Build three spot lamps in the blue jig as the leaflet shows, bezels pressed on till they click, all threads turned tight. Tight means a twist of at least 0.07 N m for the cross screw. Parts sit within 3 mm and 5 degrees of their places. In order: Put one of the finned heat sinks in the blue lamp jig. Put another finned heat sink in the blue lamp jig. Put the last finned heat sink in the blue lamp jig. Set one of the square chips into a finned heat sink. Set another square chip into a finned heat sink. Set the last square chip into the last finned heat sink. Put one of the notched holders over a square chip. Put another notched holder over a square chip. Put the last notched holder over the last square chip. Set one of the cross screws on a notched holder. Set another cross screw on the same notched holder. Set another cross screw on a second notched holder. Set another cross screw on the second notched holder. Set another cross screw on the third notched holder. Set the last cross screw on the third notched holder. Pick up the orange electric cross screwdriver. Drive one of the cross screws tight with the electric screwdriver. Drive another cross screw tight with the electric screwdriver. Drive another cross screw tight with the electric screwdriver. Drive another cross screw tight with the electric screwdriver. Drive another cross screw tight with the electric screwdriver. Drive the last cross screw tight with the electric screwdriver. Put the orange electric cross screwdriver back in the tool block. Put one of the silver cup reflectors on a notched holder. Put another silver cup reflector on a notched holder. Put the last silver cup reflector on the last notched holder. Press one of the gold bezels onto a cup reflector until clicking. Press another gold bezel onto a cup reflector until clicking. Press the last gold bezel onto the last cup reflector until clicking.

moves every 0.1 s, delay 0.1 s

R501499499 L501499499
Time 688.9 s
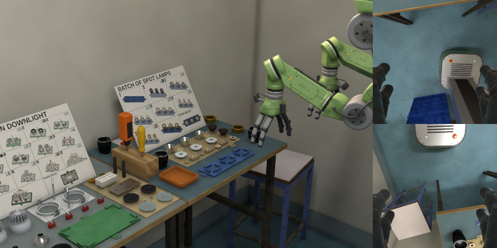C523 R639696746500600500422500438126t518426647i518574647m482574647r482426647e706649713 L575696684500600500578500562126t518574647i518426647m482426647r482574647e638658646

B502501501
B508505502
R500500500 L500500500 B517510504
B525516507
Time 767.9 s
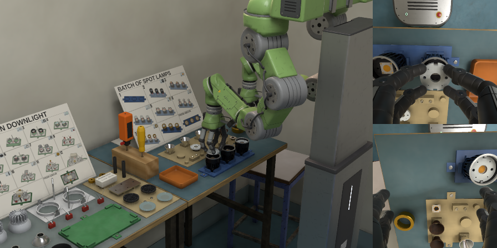C523 R565719775500600500433500426126t518426646i518574647m482574647r482426647e624664726 L526722716500600500432500426023t519519646i518480647m482480646r482521647e561669648

L501505500
L501507499
L500509499500501500500
L500508499
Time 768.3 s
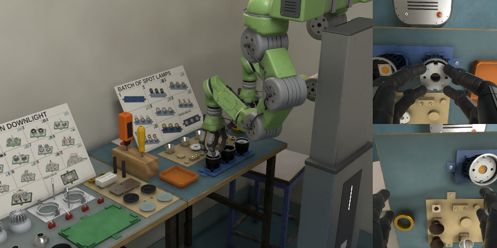C523 R565719775500600500433500426126t518426646i518574647m482574647r482426647e624664726 L526725716500600500432500427023t519519646i518480647m482480646r482521647e561669648

L501505500
hold
L501500499
hold
hold
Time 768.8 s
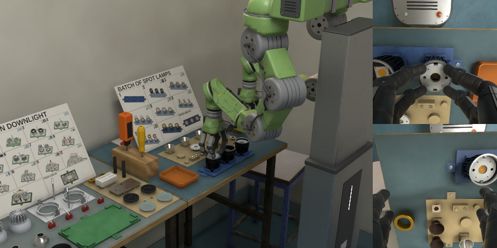C523 R565719775500600500433500426126t518426646i518574647m482574647r482426647e624664726 L526727716500600500432500427023t519519646i518480647m482480646r482521647e561670648

Rt500503500i500497500m500497500r500503500
Rt500509500i500492500m500492500r500509500 Lt500496499i500507498m500507498r500491498
Rt500512500i500489500m500489500r500512500 Lt500501500i500502499m500501499r500497499
Rt500511500i500490499m500489499r500511500 Lt500504500i500498500m500497500r500501500
Rt500508500i500490499m500490499r500511500 Li500497500r500502499
Rt500506500i500490500m500489500r500511500 Li500497500m500496500
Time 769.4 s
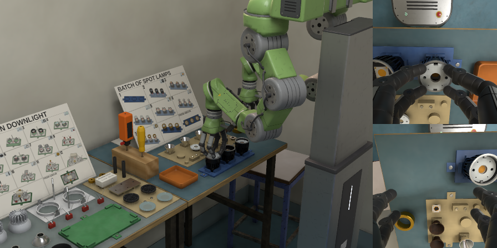C523 R565719775500600500433500426109t518438647i518563647m482563647r482438647e624664726 L526727716500600500432500427024t519520646i518480647m482480646r482521647e561670647

Rt500505500i500490500m500495500r500509500 Lm500498500
Rt500505500i500495500m500495500r500504500
Rt500506500i500496500m500496500r500503500
Rt500506501i500485500m500483500r500516500
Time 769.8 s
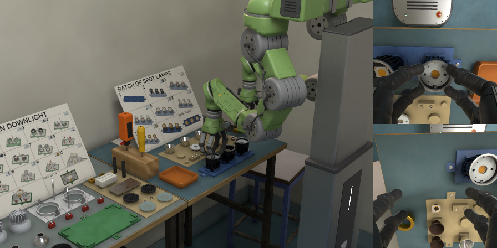C523 R565719775500600500433500426091t518445647i518552647m482554647r482448647e624664726 L526727716500600500432500427030t519523646i518477647m482477646r482523646e561670647

Rt500498500i500498500m500498500r500501500
Rt500501500m500501500
hold
hold
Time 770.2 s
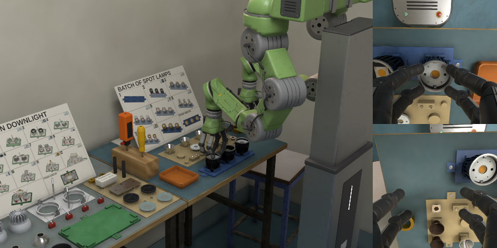C523 R565719775500600500433500426083t518448647i518547647m482547647r482453647e624664726 L526727716500600500432500427030t519523646i518477647m482477646r482523646e561670647

L500499500
Ri500501500 L500496500
L500493502
L497493510
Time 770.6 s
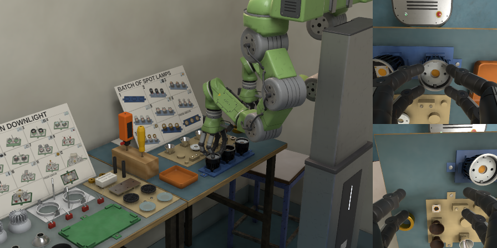C523 R565719775500600500433500426084t518450647i518549647m482550647r482450647e624664726 L526726716500600500432500427030t519523646i518477647m482477646r482523646e561670648

L493495522
L488500535
L484505544500499500500
L482507548
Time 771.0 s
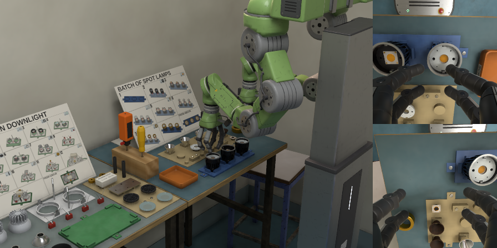C523 R565719775500600500433500426084t518450647i518550647m482550647r482450647e624664726 L523725725500600500432500427030t519523646i518477647m482477646r482523646e556670657

L482507550
L483506550
L484506548
L486508539
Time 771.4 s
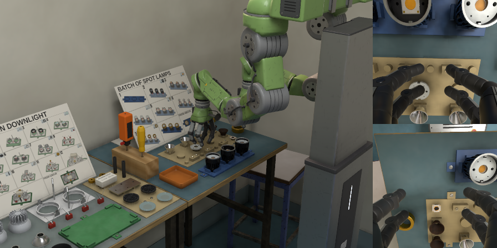C523 R565719775500600500433500426084t518450647i518550647m482550647r482450647e624664726 L515728747501600499432499426030t519523646i518477647m482477646r482523646e547668678

L489510530
L494509517
L498506506
L500504499
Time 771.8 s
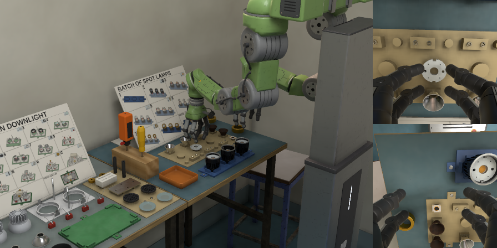C523 R565719775500600500433500426084t518450647i518550647m482550647r482450647e624664726 L511732761500600499432499426030t519523646i518477647m482477646r482523646e541664691

hold
hold
hold
L500504500
